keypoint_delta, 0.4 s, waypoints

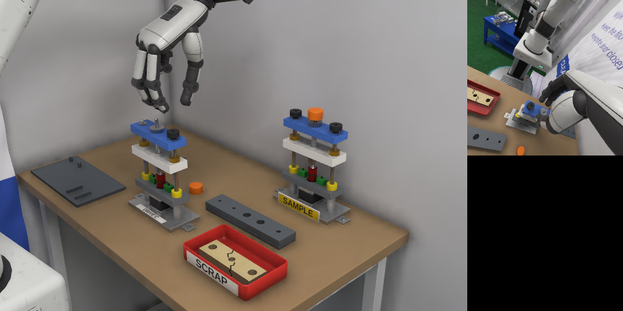R -124 382 1087, -1 100 0, -84 0 -55, 33, tips 22 40 176, 34 93 178, 9 94 178, -14 57 89, -31 56 80. Base. Camera 651, 0 42 91, 100 1 0

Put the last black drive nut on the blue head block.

R495509557475500524528500473t499499500i500500500m500500500r500500504l500500503 B500500500
